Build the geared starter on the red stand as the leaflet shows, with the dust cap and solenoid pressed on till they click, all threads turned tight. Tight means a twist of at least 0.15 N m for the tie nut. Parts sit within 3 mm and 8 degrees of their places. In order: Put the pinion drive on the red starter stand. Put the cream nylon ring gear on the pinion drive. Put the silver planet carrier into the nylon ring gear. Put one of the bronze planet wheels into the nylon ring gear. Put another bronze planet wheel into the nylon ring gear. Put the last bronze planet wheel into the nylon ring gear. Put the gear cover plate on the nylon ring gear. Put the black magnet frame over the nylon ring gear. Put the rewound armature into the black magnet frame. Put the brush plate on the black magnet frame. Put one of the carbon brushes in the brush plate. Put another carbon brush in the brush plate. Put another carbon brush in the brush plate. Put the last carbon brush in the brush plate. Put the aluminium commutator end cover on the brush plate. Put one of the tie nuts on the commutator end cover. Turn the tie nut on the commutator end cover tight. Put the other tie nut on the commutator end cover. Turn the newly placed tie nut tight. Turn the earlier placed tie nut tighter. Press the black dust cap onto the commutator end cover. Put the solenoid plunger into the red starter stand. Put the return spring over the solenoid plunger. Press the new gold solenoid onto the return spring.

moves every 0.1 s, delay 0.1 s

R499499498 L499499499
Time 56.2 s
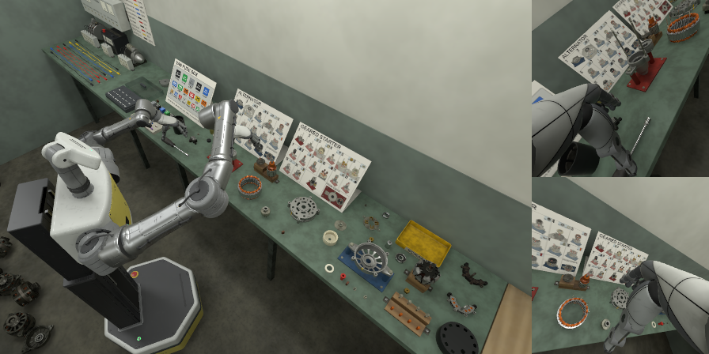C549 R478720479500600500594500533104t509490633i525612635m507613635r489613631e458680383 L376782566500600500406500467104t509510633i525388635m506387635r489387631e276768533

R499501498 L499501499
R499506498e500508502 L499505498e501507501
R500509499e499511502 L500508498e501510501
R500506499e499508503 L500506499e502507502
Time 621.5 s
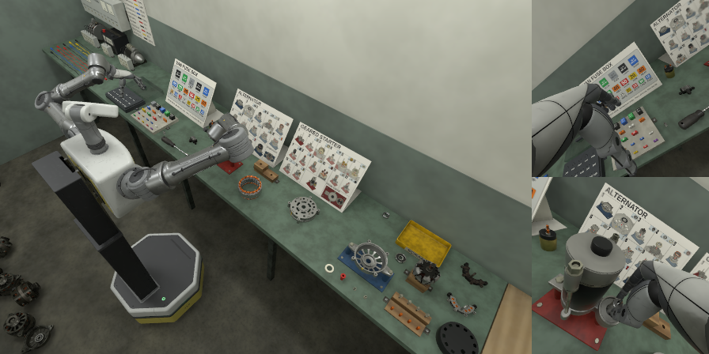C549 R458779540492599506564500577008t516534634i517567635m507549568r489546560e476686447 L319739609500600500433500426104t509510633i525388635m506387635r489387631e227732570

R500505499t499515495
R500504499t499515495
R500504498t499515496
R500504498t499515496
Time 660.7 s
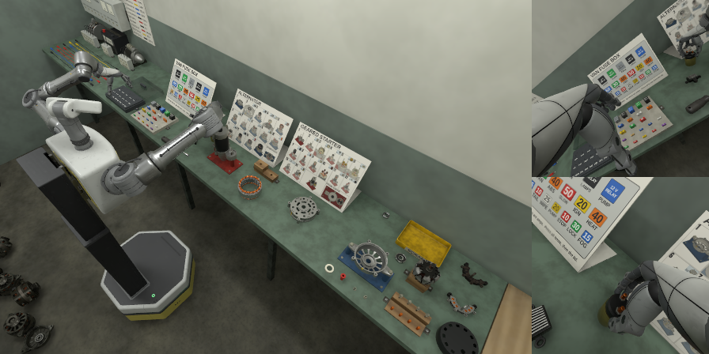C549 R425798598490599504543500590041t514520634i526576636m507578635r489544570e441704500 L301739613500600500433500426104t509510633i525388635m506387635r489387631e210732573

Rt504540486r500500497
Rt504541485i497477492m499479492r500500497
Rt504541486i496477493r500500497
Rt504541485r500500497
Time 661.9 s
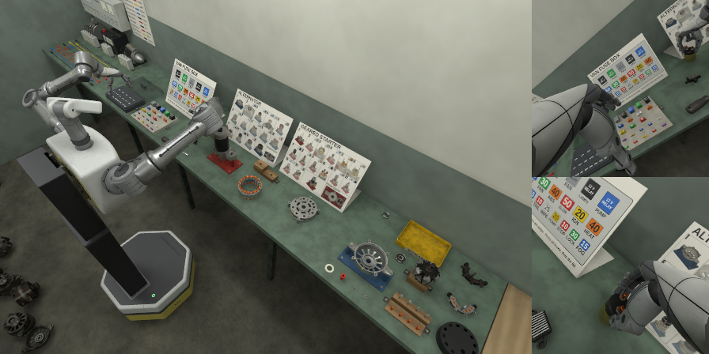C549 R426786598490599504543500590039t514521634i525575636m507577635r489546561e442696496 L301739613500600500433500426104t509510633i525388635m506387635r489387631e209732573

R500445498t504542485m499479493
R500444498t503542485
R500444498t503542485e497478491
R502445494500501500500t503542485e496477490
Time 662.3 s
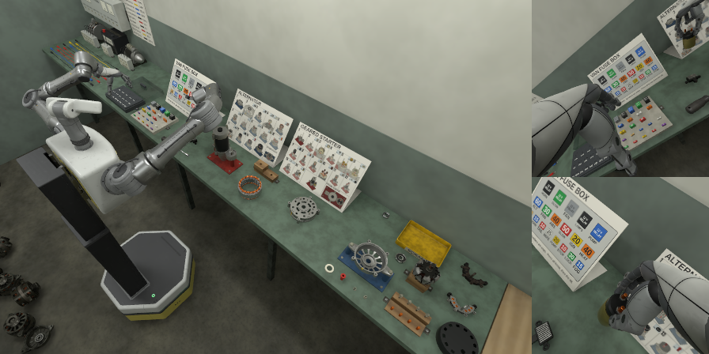C549 R426765598490599505543500590039t514521634i525575636m506577635r488546560e442689491 L301739613500600500433500426104t509510633i525388635m506387635r489387631e209732573

R505447488500502500500t503542485e499478486
R511453478500504500500t503542485
R517460469500507500500t503542485
R521471461500509500500t503542485
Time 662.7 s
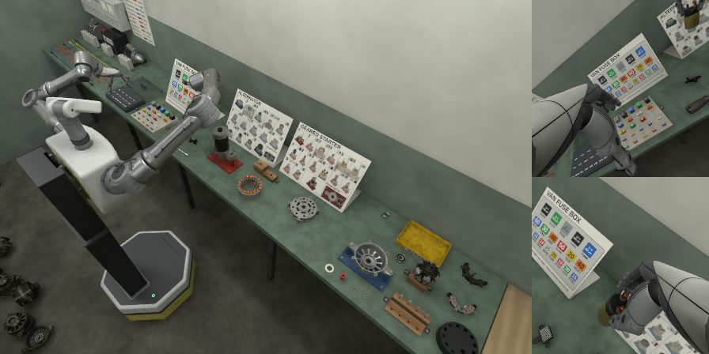C549 R428743593491599505546500589039t514521634i525575636m506577635r488546560e442677483 L301739613500600500433500426104t509510633i525388635m506387635r489387631e210732573

R524480456500509500500t503542485
R526487453500510500500t503542485e509486461
R526490452499511500500t503542485e507487461
R525491452499510500500t502542485e507491461
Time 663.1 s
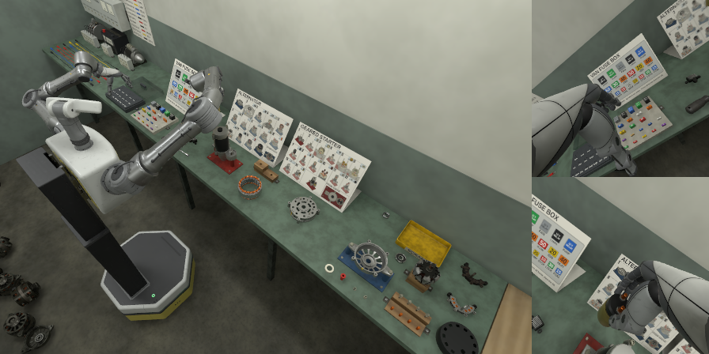C549 R438734575491599507558499582039t514521634i525575636m506577635r488546560e446669466 L301739613500600500433500426104t509510633i525388635m506387635r489387631e209732573

R525491453499510500500t502542485e507494461
R526491453499511500500t502542485e506496461
R526494453499511500500t502542485i498478493e505498461
R523504458499509500500t502542485e505502467
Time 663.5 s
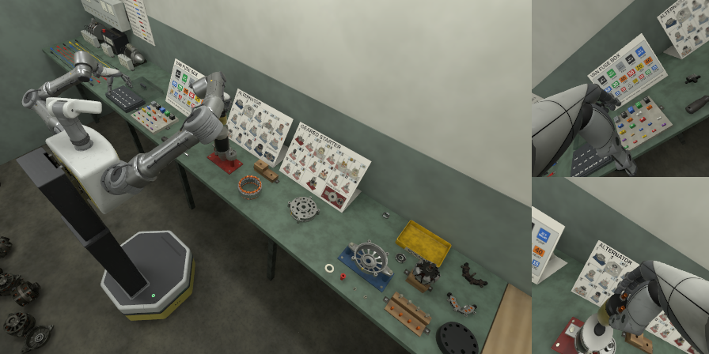C549 R450731552493599509572499570039t514521634i525575636m506577635r488546560e450666442 L301739613500600500433500426104t509510633i525388635m506387635r489387631e209732573

R519516465499507500500t502542485e505506476
R512529479499505499500t502542485
R505538491t502542485
R500540498t502542485
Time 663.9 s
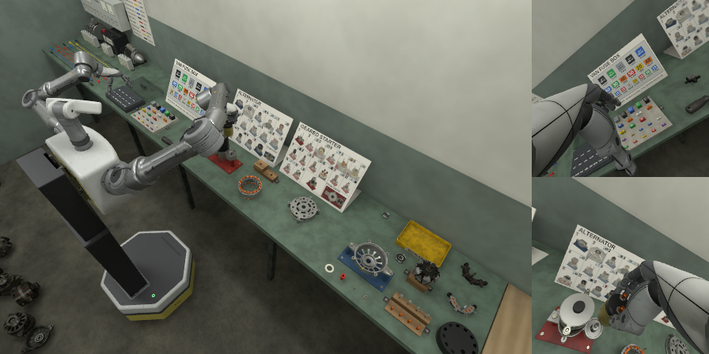C549 R457738540494599509578499563038t514521634i527574636m506577636r488546560e451668435 L301739613500600500433500426104t509510633i525388635m506387635r489387631e209732573

R499539499t502542485
R499532498t502542485m500479491e505509513
R500523497t502542485e503506510
R500511498t502542485e502504507
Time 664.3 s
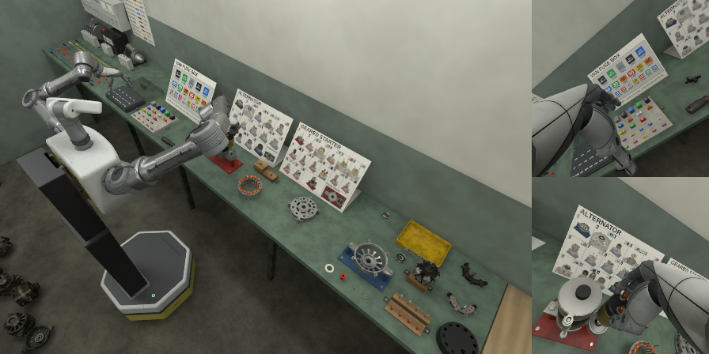C549 R457755540494599508578500563038t514521634i527574636m506577636r488546560e454673440 L301739613500600500433500426104t509510633i525388635m506387635r489387631e209732573

R499503498t502542485e501502503
Rt502542485e500501502
Rt502542485
Rt502542485
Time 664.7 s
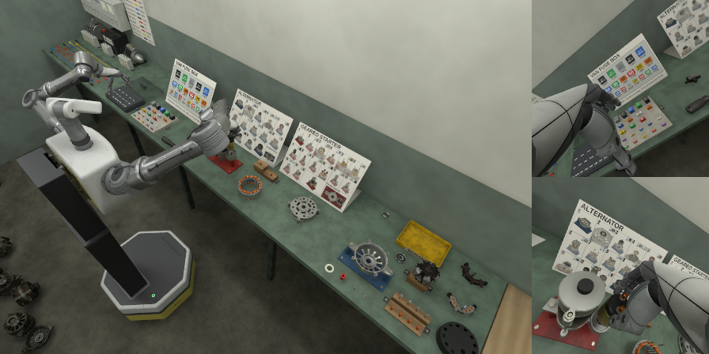C549 R457759540494599508578499563038t514521634i527574635m507577635r488546560e455673441 L301739613500600500433500426104t509510633i525388635m506387635r489387631e210733573

R501499499499498501500t502542485
R501501500499497501500t502542485
R501503500499498501500t502542485
R501503499t502542485
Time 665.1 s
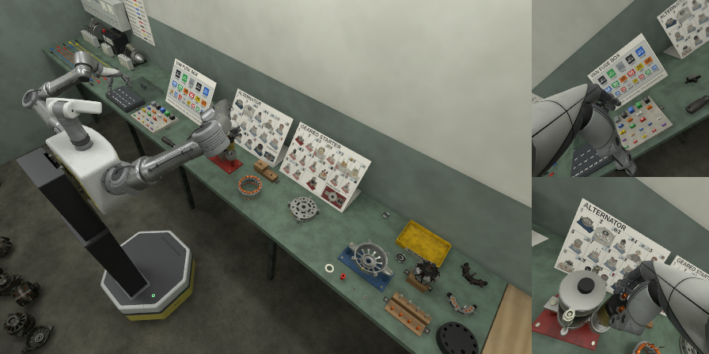C549 R457760541493600506576501565038t514521634i527574635m507577635r488546560e455675442 L301739613500600500433500426104t509510633i525388635m506387635r489387631e209732573

R500503498t502542485
R499503498t502542485
R499503498t502542485
R500503499t502542485
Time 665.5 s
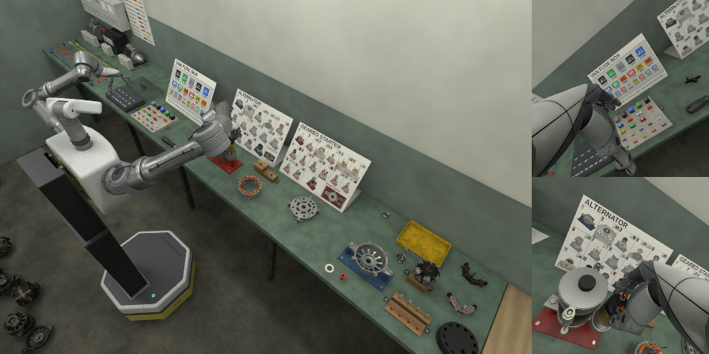C549 R457762541493600506576502565038t514521634i527574635m507577635r488546560e456675442 L301739613500600500433500426104t509510633i525388635m506387635r489387631e209733573

R500503499t502542485
R500503499t502542485
R499503498t502542485
R499503498t502542485
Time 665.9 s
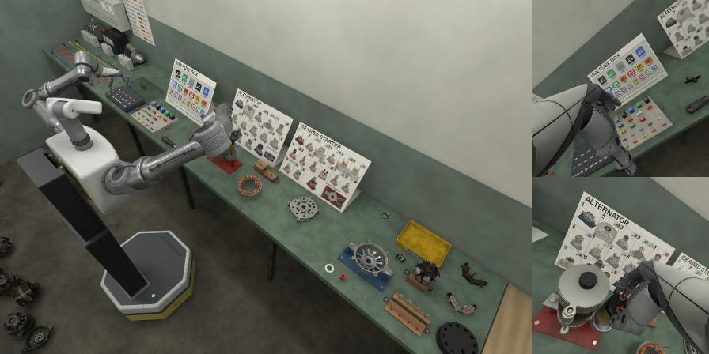C549 R457765541492600506576502565038t514521634i527574635m507577635r488546560e456676443 L301739613500600500433500426104t509510633i525388635m506387635r489387631e209733573

R500503498t502542485
R500503499t502542485
R500503499t502542485
R500503498t502542485
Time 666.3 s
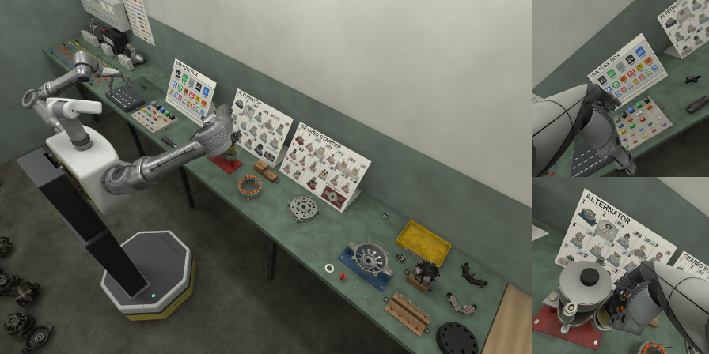C549 R457767541492600506576502565038t514521634i527574635m507577635r488546560e457677444 L301739613500600500433500426104t509510633i525388635m506387635r489387631e209733573

R500503498t502542485
R499502498t502542485
R499502499t502542485
R500503499t502542485e500500505
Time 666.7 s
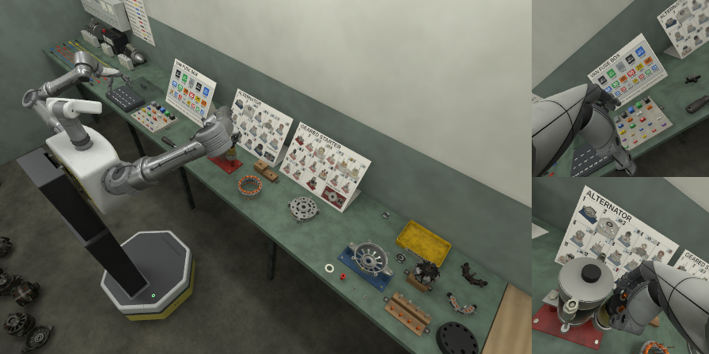C549 R457769541492600506576502565038t514521634i527574635m507577635r488546560e457678445 L301739613500600500433500426104t509510633i525388635m506387635r489387631e209733573

R500503498t502542485e500501504
R500503498t502542485e500502504
R499503498t502542485
R500504499t502542485m499480492
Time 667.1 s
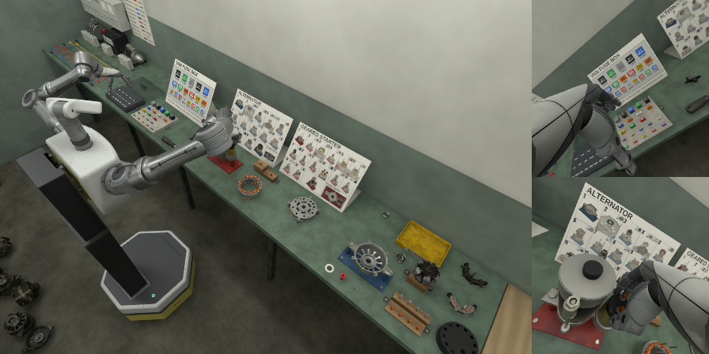C549 R457771541493600506576501565038t514521634i527574635m507576635r488546560e457678446 L301739613500600500433500426104t509510633i525388635m506387635r489387631e209733573

R500506499t502542485
R500508499t502542485
Rt502542485
Rt502542484i496479493
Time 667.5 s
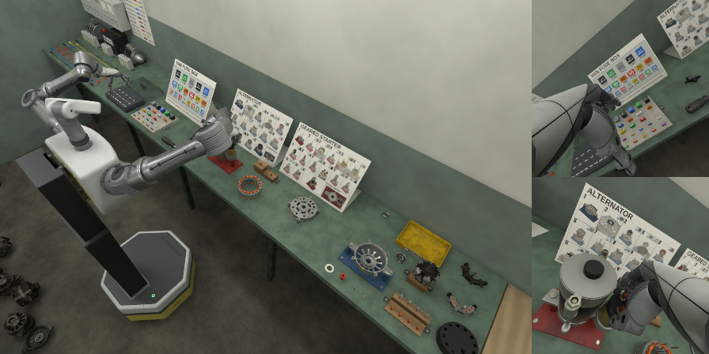C549 R457772541493600507576501565038t514521634i527573635m507576635r488546560e457679446 L301739613500600500433500426104t509510633i525388635m506387635r489387631e210732573

Rt502542484
Rt502542485
Rt502543485i496479493
R500509497t502543485
R500510497t502543485
R500511498t505543485i497480493
